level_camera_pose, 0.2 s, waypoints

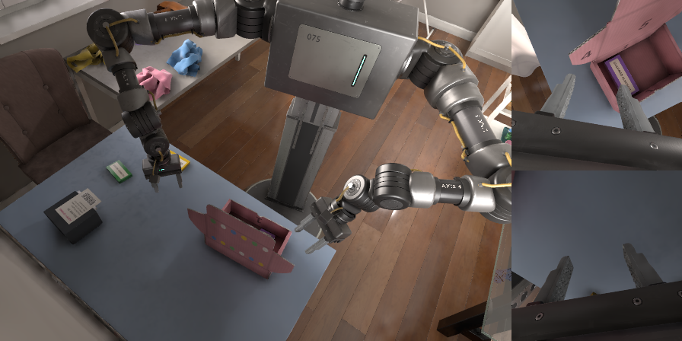R -200 910 603, 10 99 -9, -97 7 -25, 67. L 215 786 374, -51 84 -20, -37 0 93, 56. Base. Camera 1016, 8 79 60, 99 -10 0
R450728401510599491403507475067 L554696344449584480463500593056 B500500500

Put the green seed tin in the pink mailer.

R435728408513599490409508460067 L554697344
